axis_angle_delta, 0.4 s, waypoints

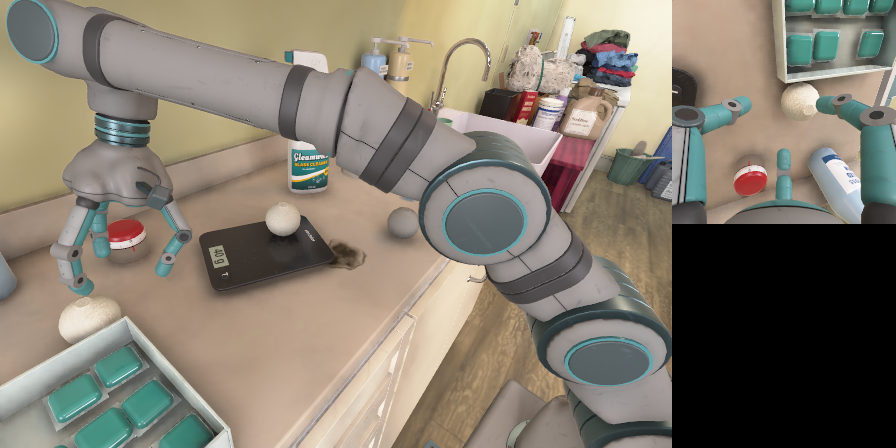R 613 383 111, -5 29 -96, 43 87 24, 94, tips 0 -57 179, 49 28 179, -50 28 178. Camera 140 429 446, 58 -61 -55, -69 -72 7

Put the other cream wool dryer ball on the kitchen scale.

position: 0.0 0.9 -0.5; rotation: 0.99 0.05 -0.16 0.8; gripper: 9.5; thumb: 0.0 0.0 0.0; index: 0.1 0.0 0.0; middle: 0.0 0.0 0.0
